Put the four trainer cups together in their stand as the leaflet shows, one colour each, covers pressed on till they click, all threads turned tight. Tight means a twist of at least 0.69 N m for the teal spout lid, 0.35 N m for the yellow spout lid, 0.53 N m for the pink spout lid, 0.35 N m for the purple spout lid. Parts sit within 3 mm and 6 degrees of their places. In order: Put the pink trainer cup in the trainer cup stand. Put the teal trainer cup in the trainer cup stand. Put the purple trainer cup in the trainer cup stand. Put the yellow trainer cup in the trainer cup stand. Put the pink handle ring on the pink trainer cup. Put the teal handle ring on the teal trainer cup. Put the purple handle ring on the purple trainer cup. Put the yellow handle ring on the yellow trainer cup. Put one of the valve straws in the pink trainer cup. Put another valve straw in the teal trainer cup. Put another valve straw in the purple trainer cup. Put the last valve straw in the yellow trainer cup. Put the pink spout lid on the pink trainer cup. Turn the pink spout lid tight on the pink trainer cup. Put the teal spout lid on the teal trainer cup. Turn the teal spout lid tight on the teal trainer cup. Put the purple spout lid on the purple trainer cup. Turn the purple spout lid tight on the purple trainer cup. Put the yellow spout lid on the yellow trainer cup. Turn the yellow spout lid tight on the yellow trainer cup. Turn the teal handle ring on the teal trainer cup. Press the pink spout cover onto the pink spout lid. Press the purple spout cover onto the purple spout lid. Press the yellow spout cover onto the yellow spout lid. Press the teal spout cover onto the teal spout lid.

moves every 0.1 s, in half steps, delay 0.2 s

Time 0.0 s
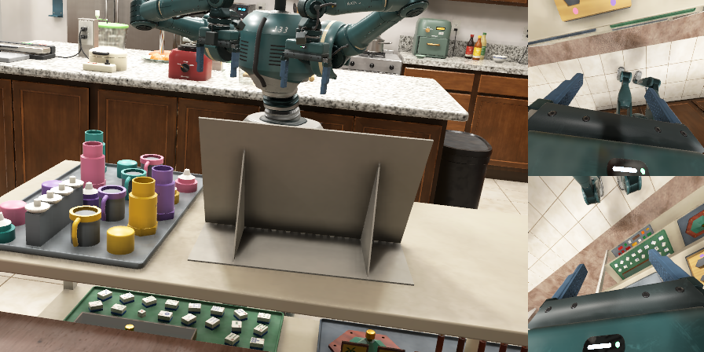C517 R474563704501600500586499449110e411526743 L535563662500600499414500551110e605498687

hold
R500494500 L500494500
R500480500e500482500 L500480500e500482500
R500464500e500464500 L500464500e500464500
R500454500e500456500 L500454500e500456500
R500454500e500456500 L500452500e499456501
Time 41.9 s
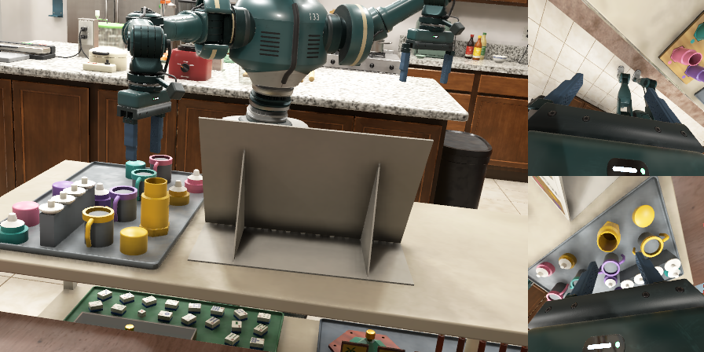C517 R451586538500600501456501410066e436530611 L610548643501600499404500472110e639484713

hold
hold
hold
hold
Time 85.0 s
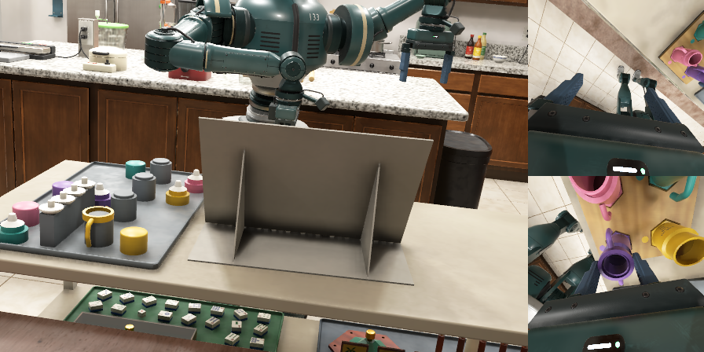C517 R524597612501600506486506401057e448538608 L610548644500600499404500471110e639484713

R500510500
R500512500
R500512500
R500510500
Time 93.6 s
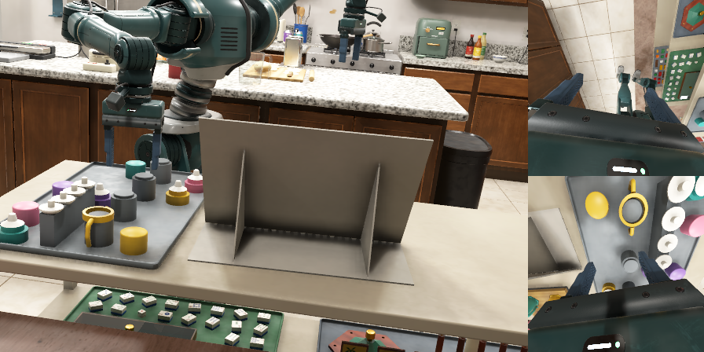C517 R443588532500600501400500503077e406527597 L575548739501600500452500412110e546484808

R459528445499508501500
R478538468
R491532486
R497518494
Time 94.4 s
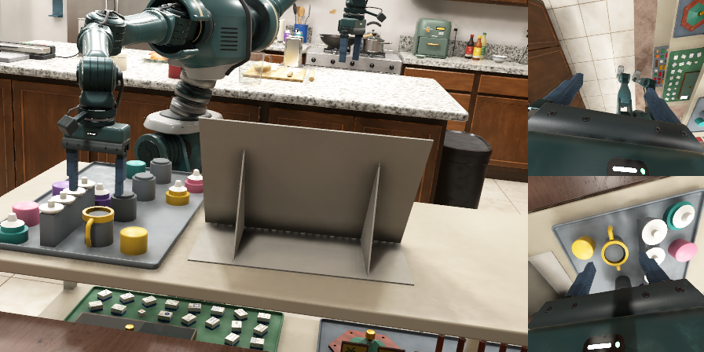C517 R433597520500600500401500511077e417530592 L575548739501600500452500412110e546484808

R503520500500502500500
R506540503
R504550504500504500500
R503552503
R501540501500502500500
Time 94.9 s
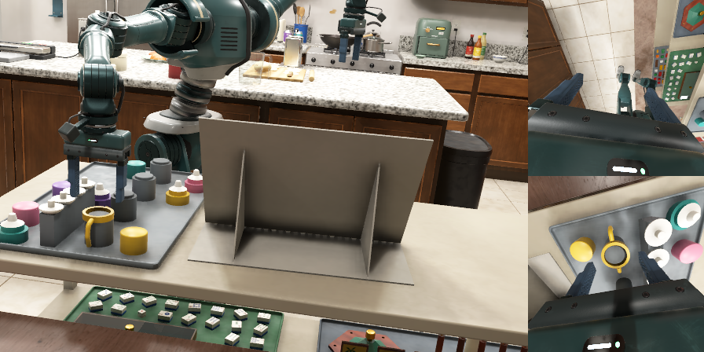C517 R433603520500600500401500512077e419532592 L575548739501600500452500412110e546484808

R500524500
R500510500
hold
R500500500
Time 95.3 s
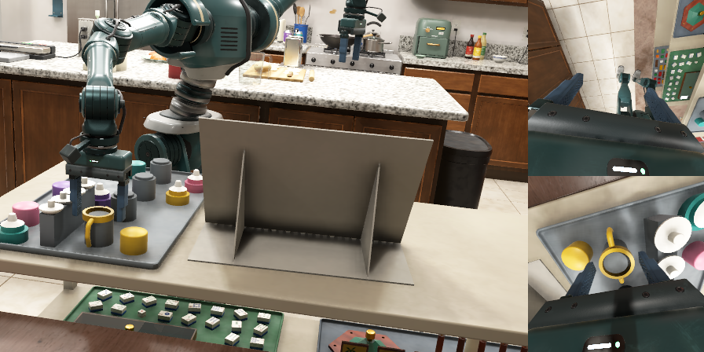C517 R434610520500600500401500514077e421535591 L575548739501600500452500412110e546484808

R500500500500500500460
R500500500500500500460
R500500500500500500460
R500500500500500500460
R500500500500500500460
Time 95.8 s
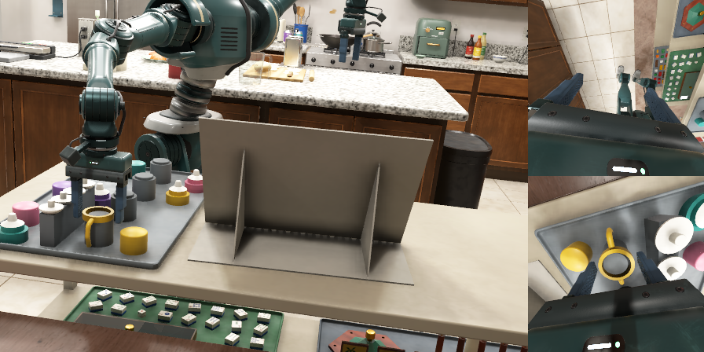C517 R434610520500600500401500514062e421535591 L575548739501600500452500412110e546484808

R500500500500500500490
R500500500500500500490
R500500500500500500490
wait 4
R500476500
R500448500
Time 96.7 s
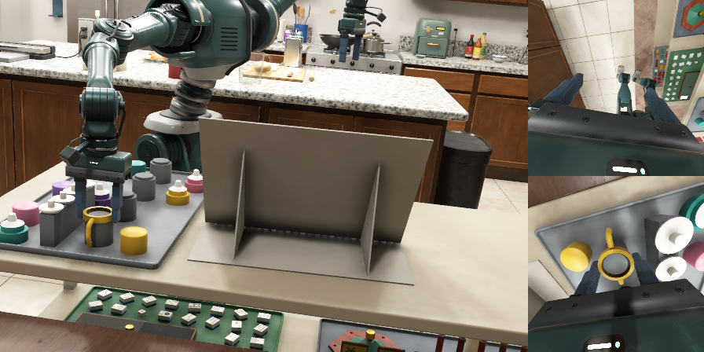C517 R434610520500600500401500514057e421535591 L575548739501600500452500412110e546484808

R500420500
R501404501
R506402506
R513408515500496500500
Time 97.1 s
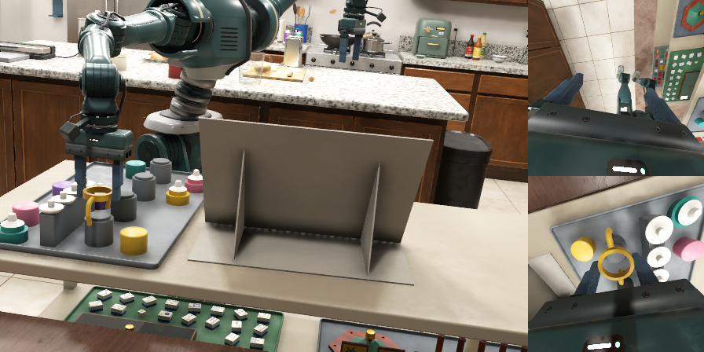C517 R434594520500600500401500514057e416530593 L575548739501600500452500412110e546484808

R532428536501486499500
R552450555500478497500
R558472561500470497500
R557486559501466496500
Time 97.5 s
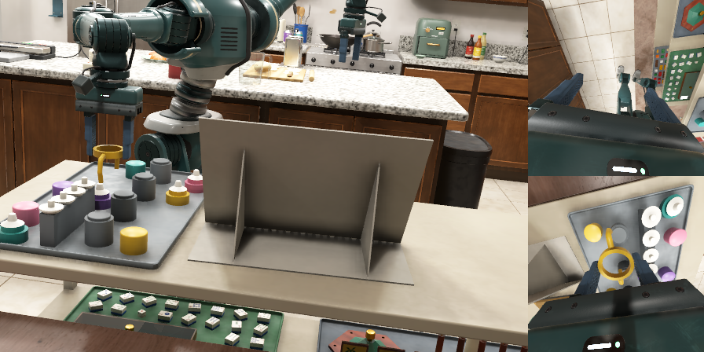C517 R441578527501600499400501505057e408527596 L575548739501600500452500412110e546484808

R554494557504464496500e483504509
R552498555504464496500e489508506 Le500506503
R552498552503464497500
R552494552501464496500
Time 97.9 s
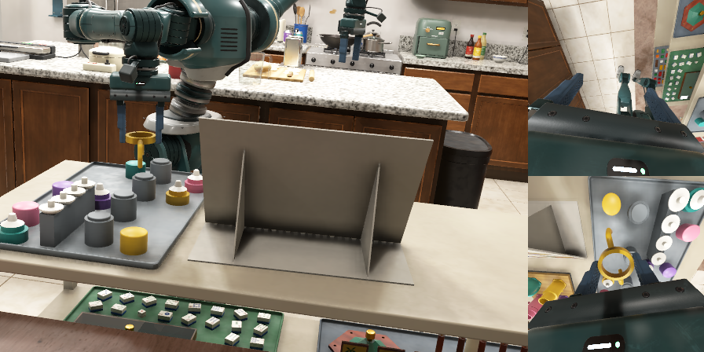C517 R453575540503600501403503478057e404527599 L575548739501600500452500412110e546484808

R554496551503464497500
R554496548504464496500
R556496548504464496500
R556494545503464497500
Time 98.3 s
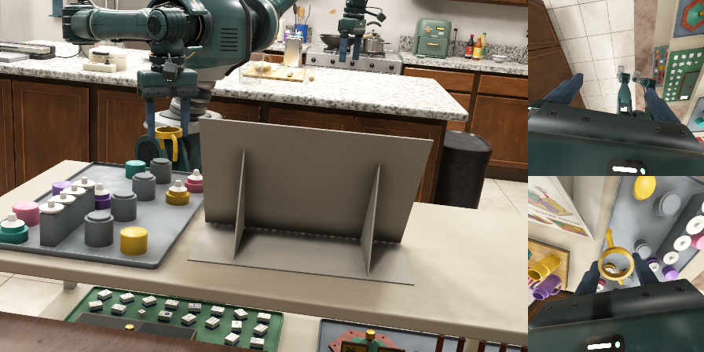C517 R464574551505600503413506452057e404527598 L575548739501600500452500412110e546484808

R558494544503464497500
R558494544503464497500
R558496541503464497500
R559496539503466497500
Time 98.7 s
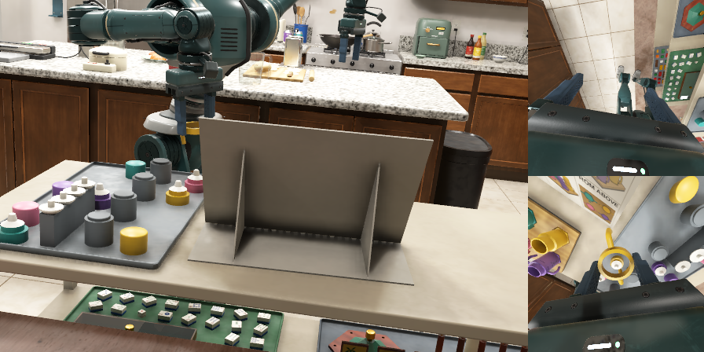C517 R477573561506600506430509430057e409527596 L575548739501600500452500412110e546484808

R563494538503466497500e541498483
R563494535504464498500e545496482
R562496534504464498500e549496483 Le500496500
R563496532503466497500
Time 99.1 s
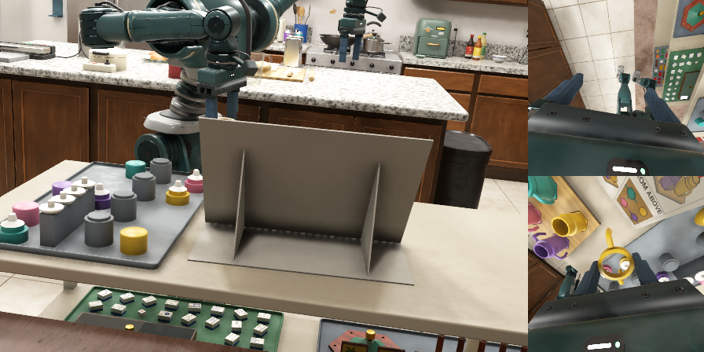C517 R491572570505599510451512413057e418527592 L575548739501600500452500412110e547483808

R569492535503466497500
R575494538504466498500
R580504540503472500500
R582520539501482499500
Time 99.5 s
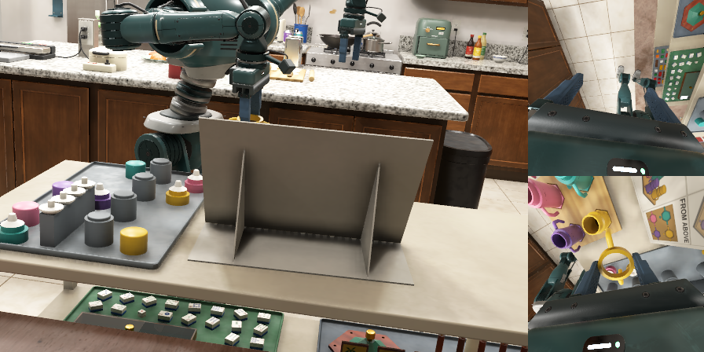C517 R506571578503599514477515404057e432527588 L575548739501600500452500412110e547483808

R563548529501490499500e554506496
R537570519
R517574508
R503566503
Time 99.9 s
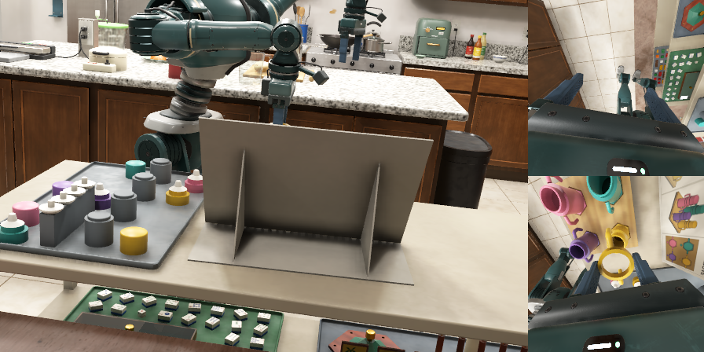C517 R520580584502599516486516402057e444529587 L575548739501600500452500412110e547484808

R497544500
R499522499
R500508500
hold
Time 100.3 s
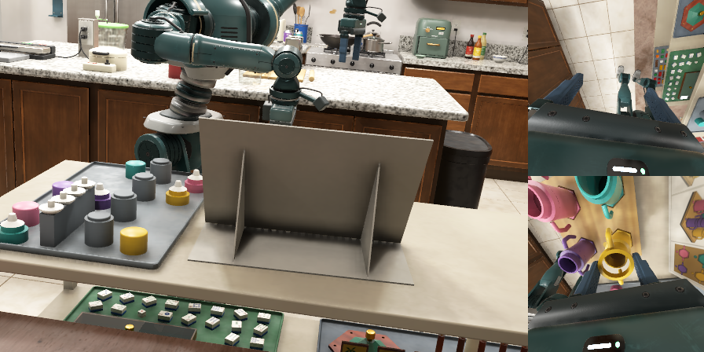C517 R520591585502599516485516402057e444532588 L575548739501600500452500412110e546484808

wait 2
R500502500
R501506501
R501508501
R501510501
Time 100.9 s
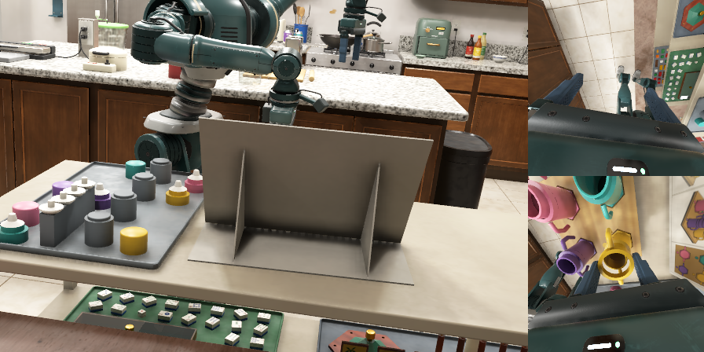C517 R520591585503599516485516402057e445532588 L575548739501600500452500412110e546484808

R500510503
R500508503
R500506503
R502504504
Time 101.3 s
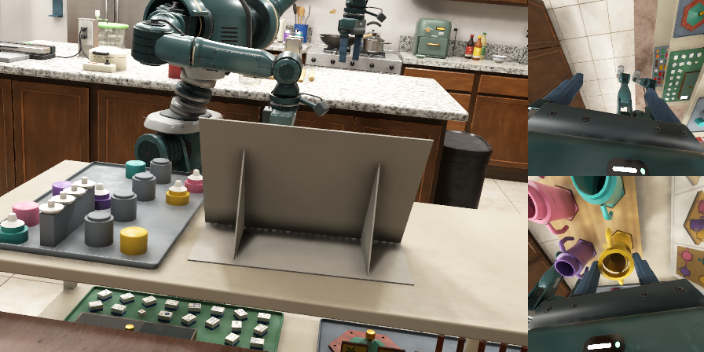C517 R521593585502599516485516402057e445533588 L575548739501600500452500412110e546484808

R500506503496500502500
R500506500493500502500
R500508500489500500500
R499510499484500502500
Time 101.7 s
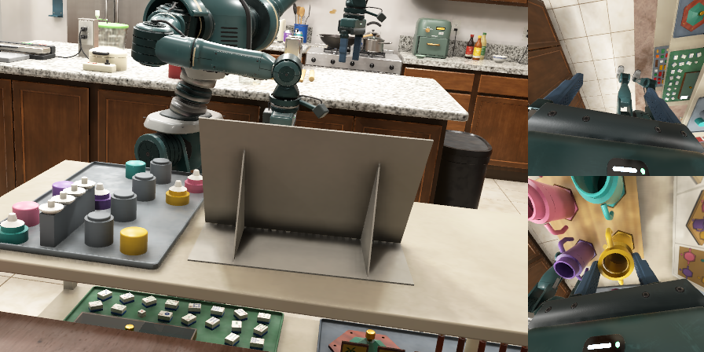C517 R521595586502599514485514402057e445533588 L575548739501600500452500412110e546484808

R499510499483500503500
R501508499486500503500
R501508499492500500500
R500510500497500500500
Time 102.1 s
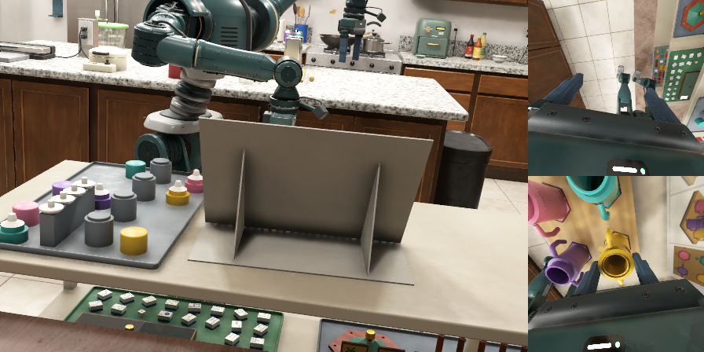C517 R520597586500600502485502401057e446534588 L575548739501600500452500412110e546484808

R499512499
R500510500
R500510500
R499512501
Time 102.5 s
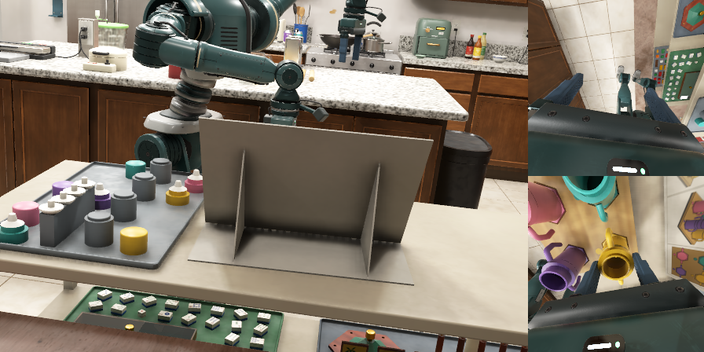C517 R521599585500600500485500401057e446534588 L575548739501600500452500412110e546484808

R499510501500500500514
hold
hold
hold
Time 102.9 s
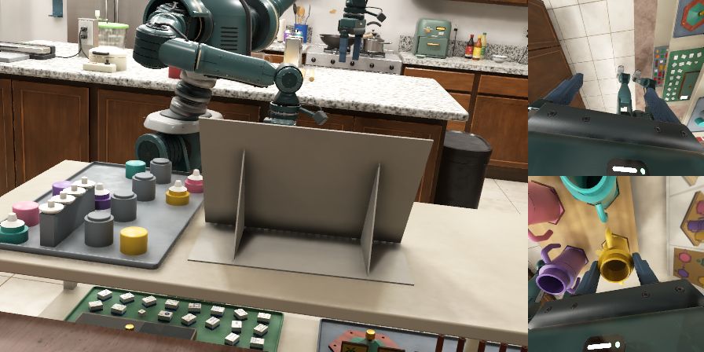C517 R521600586500600500485500401062e446535588 L575548740501600500452500412110e546484808

hold
hold
R501472499
R499444499
R491426497
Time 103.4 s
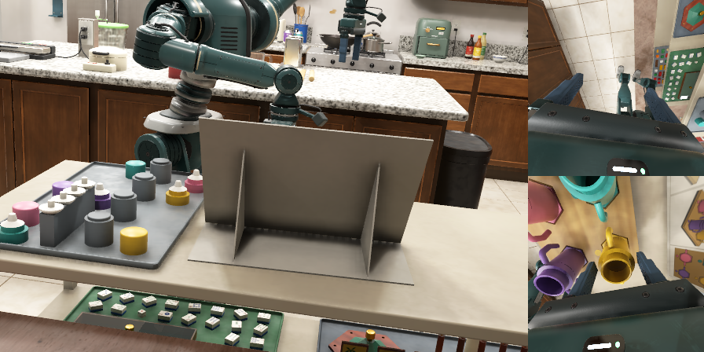C517 R520601586500600500485500401071e446534588 L575548739501600500452500412110e546484808

R480420492500502500497
R453438486500506500500
R427464478500510500496
R412486471501518501500
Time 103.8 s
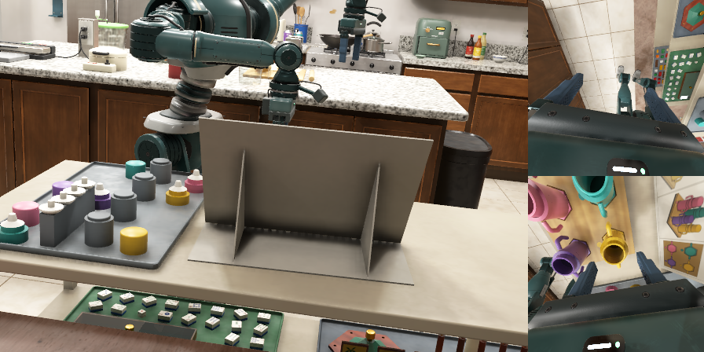C517 R517584584500600500484500401068e439530588 L575548739501600500452500412110e546484808

R406500469501524501495
R403508469500528500500
R403508469500530500496
R404508470501528501500
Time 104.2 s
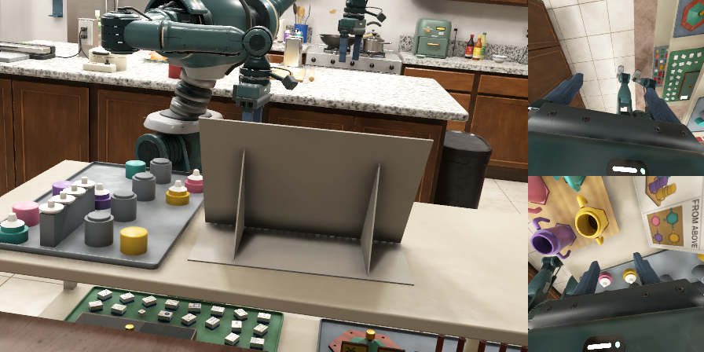C517 R497582578500600500469500405059e420528591 L575548739501600500452500412110e547484808

R404508470500528503495
R404508470499530501500
R406508469500530500496e435498540
R403508469500528500500e440500540
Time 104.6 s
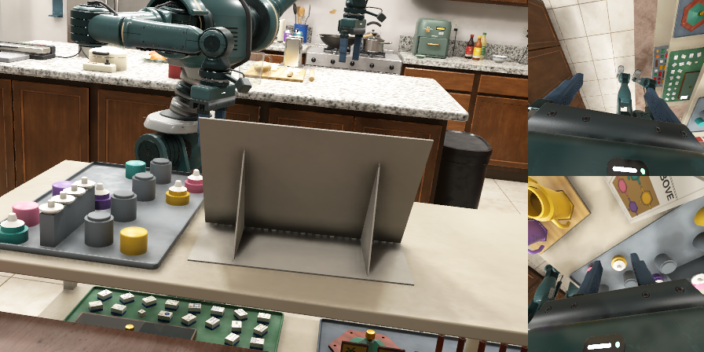C517 R476583571500600500449500414050e403526599 L575548739501600500452500412110e547484808

R403506469500528500496e449498540
R406508469500530500500e456494538
R403510469500530500495e457498539
R403508469500526500500
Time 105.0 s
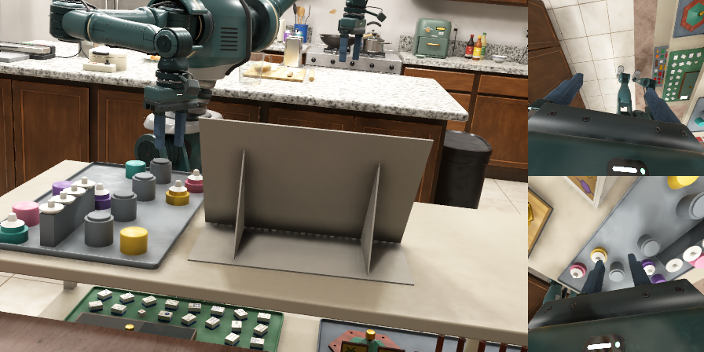C517 R454585564500600500431500428042e391526608 L575548739501600500452500412110e546484808

R406506469499524501497
R406508469499520501500
R410508470500514500500
R427510478500508500500
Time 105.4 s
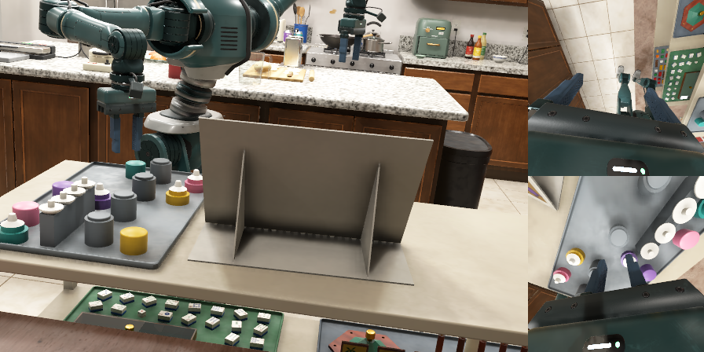C517 R433587557500600500418500443034e384525616 L575548739501600500452500412110e547484808

R450510483
R473512491e497506503
R493512499e499506501
R500506500e500502500
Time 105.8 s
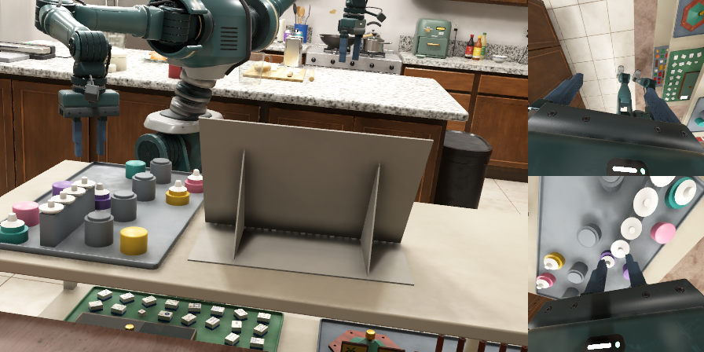C517 R418589552500600500415500448034e382525618 L575548739501600500452500412110e546484808

R500502500e500500500
Re500500500
hold
R500504500501502501500
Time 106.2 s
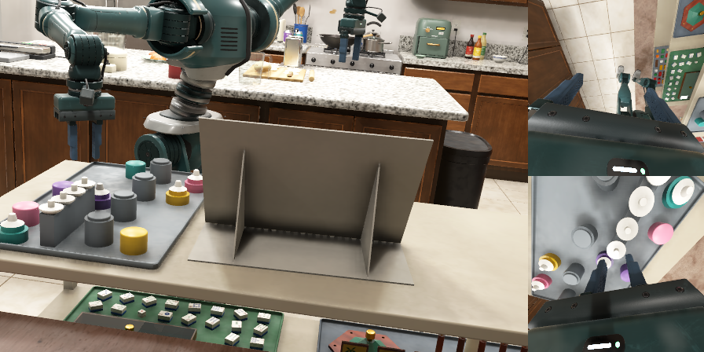C517 R418590552500600500415500448034e382525618 L575548739501600500452500412110e546484808

R500520500500506500500
R499536501500512500500
R497546503500512500500
R500548503500508500500
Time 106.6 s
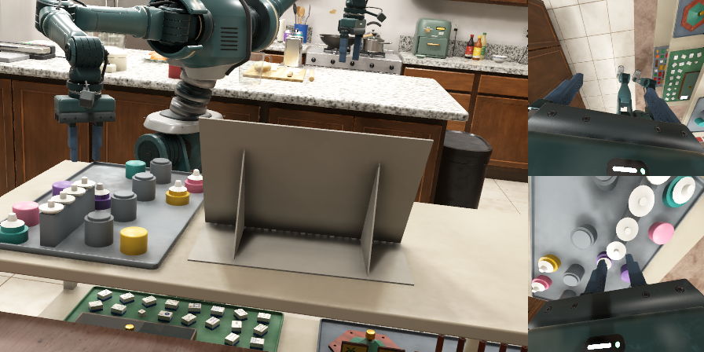C517 R418594552500600500413500451034e383525617 L575548739501600500452500412110e546484808

R501538501500504500500e505510491
R501524499
hold
hold
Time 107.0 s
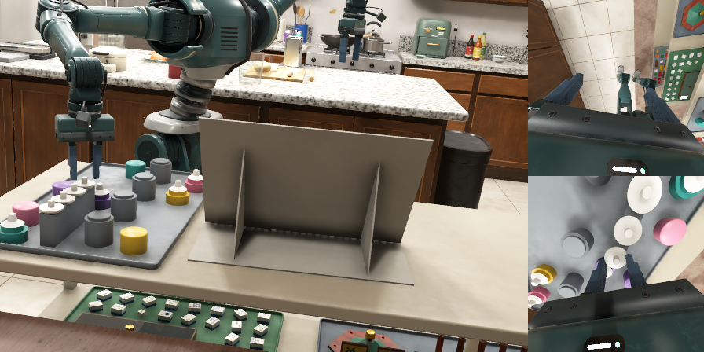C517 R418603552500600500411500455034e384526616 L575548739501600500452500412110e546484808

R500500500500500500466
hold
hold
hold
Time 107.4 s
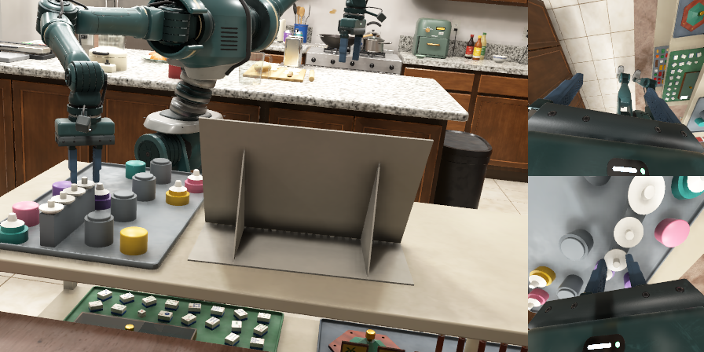C517 R418603552500600500411500455027e384526616 L575548739501600500452500412110e546484808

hold
hold
hold
hold
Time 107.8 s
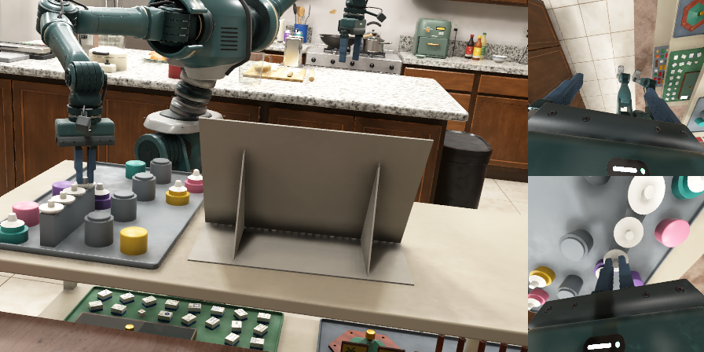C517 R418603552500600500411500455011e384526616 L575548739501600500452500412110e546484808

R500474500
R500446500
R499422501
R506408503e492494512
R526410511e497500503
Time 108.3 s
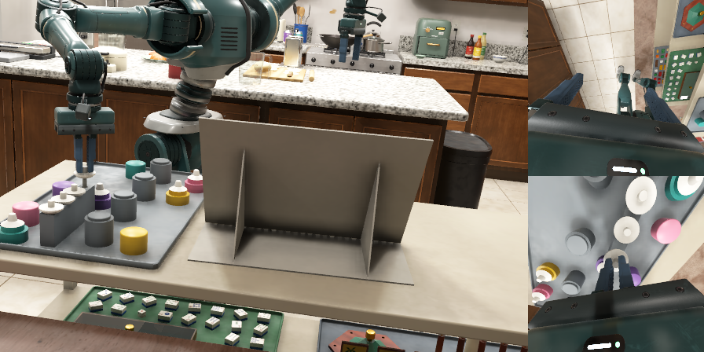C517 R418593552500600500411500455011e383524618 L575548739501600500452500412110e546484808

R547424520
R572450529500500500500
R587474536
R596486538
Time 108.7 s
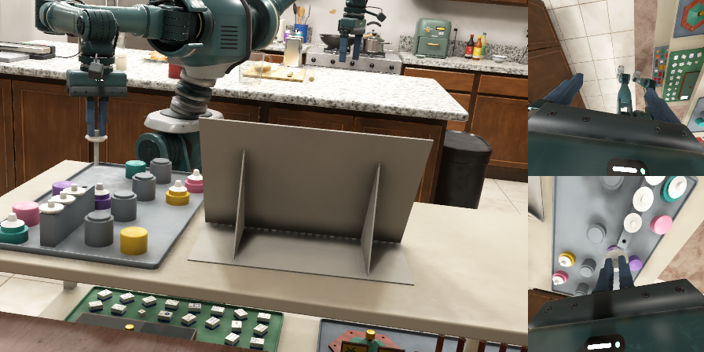C517 R428576557500600499411500455011e383524617 L575548739501600500452500412110e547483808

R597490540e527508468
R597492540
R597492540
R597492540
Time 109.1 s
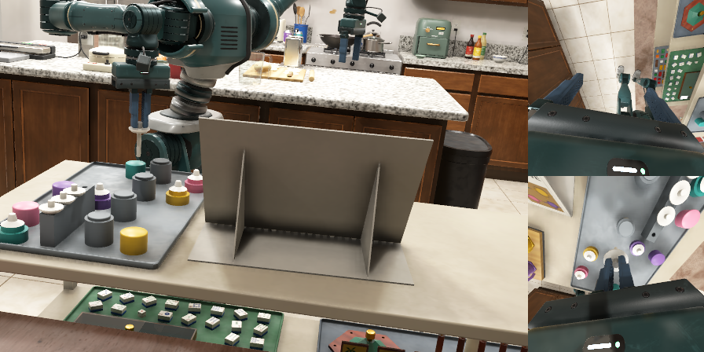C517 R449574565500600500411500455011e389524610 L575548739501600500452500412110e547484808

R596492538
R594492540
R597492540
R597492540
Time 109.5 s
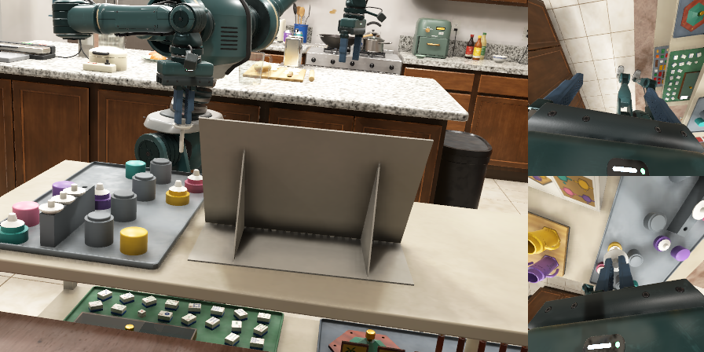C517 R471572574500600500411500455011e401525601 L575548739501600500452500412110e547483808

R596492538
R596492538
R596490538
R597490540499500499500
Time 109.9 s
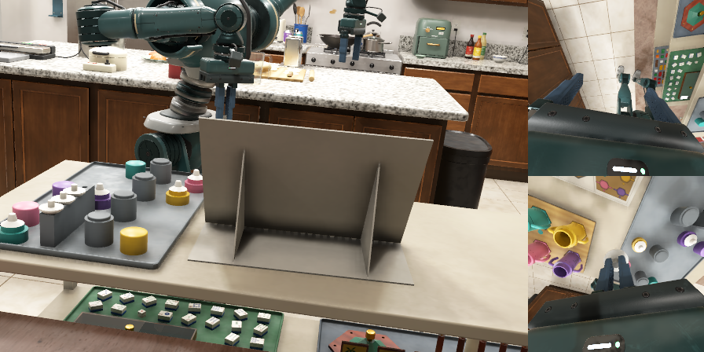C517 R492570583500600500411500455011e418527592 L575548739501600500452500412110e547483808

R597492540
R596492541e597498488
R596492538e596494495
R596492538
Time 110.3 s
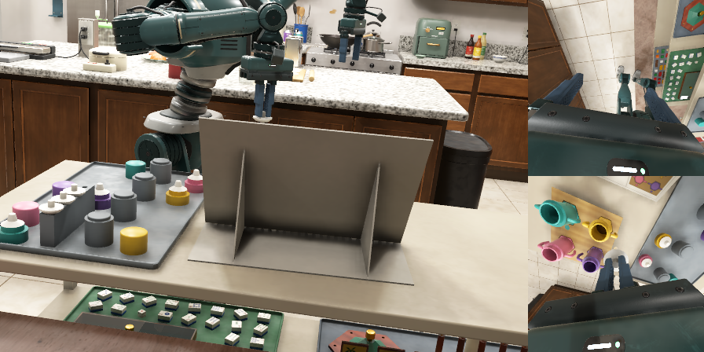C517 R514568592500600500410500455011e440528587 L575548739501600500452500412110e547484808

R596492541
R596492541
R596496538
R590510536
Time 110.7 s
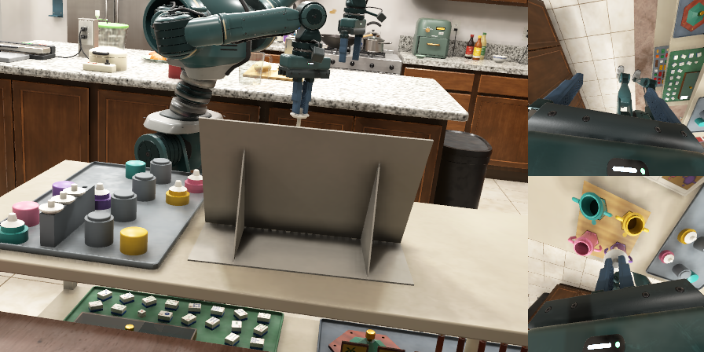C517 R535566601499600500410500455011e463527590 L575548739501600500452500412110e546484808

R577530532
R550560520
R524582509
R509584503
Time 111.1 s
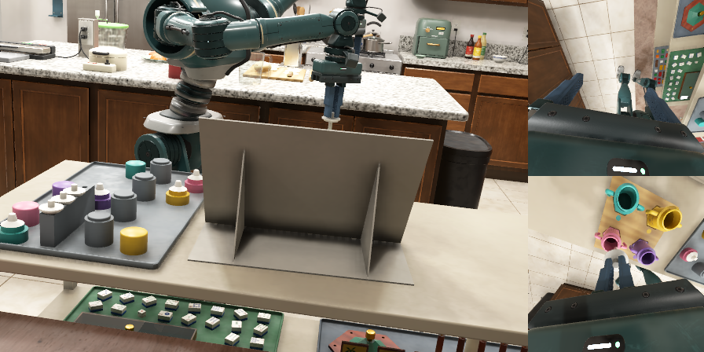C517 R552573608499600500410499455011e479530596 L575548739501600500452500412110e546484808

R501570499
R500544500
R499522499
R499510499
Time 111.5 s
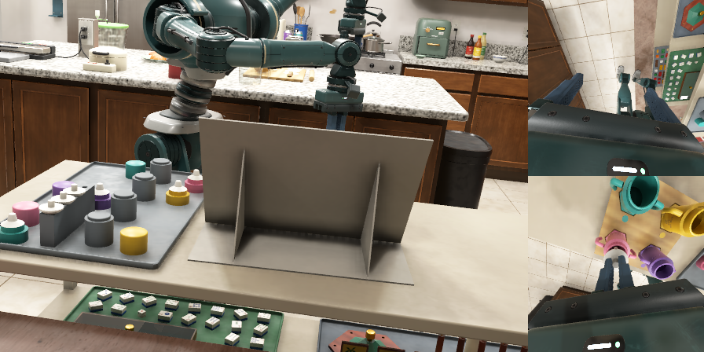C517 R553588609500600500410500455011e479536596 L575548739501600500452500412110e546484808

hold
R500500500
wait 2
R499504501
R497508500
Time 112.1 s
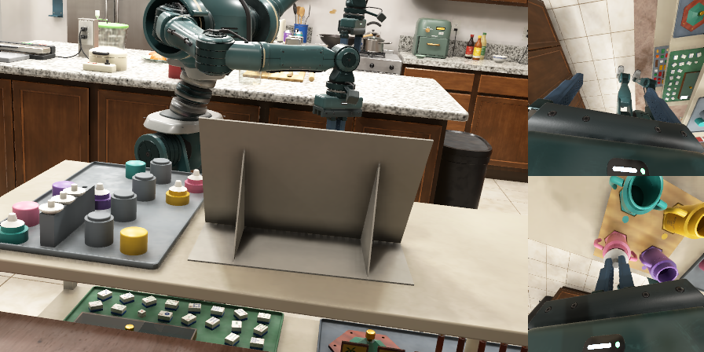C517 R553589609500600500410500455011e479537596 L575548739501600500452500412110e546484808

R497510500
R500508500
R500508500
R500508500500500500514
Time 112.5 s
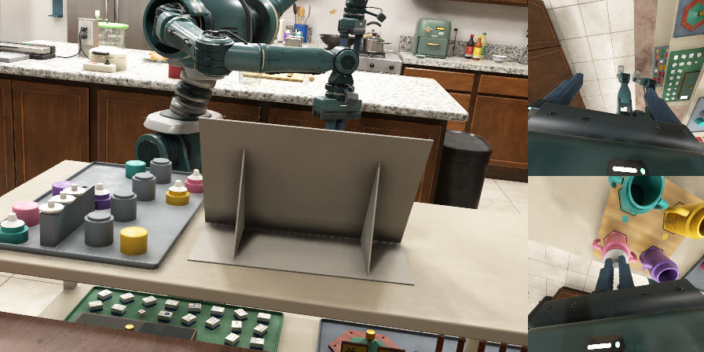C517 R553591609500600500410500456011e478537596 L575548739501600500452500412110e546484808

R500506500
hold
hold
hold
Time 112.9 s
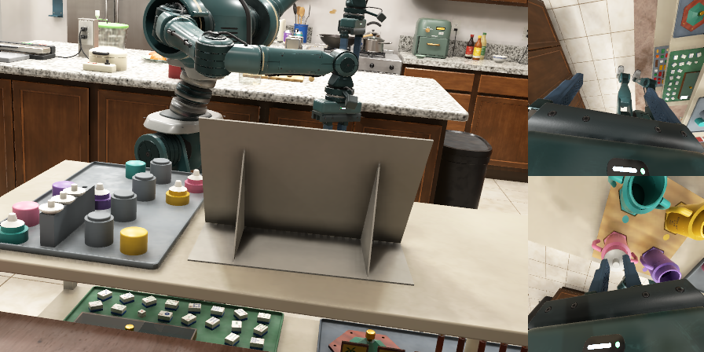C517 R553592609500600500410500456025e478538596 L575548739501600500452500412110e546484808

hold
R499474499
R494450497
R471448487
R447460475
R427476461
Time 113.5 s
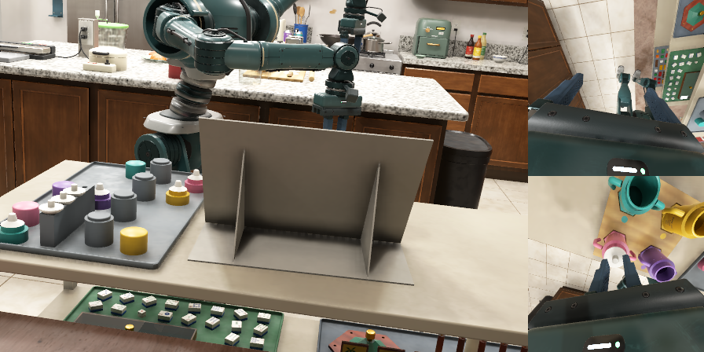C517 R551585608500600500411500455025e476535594 L575548739501600500452500412110e546484808

R413494456500500500503
R407504456
R405504454
R407504453500500503500
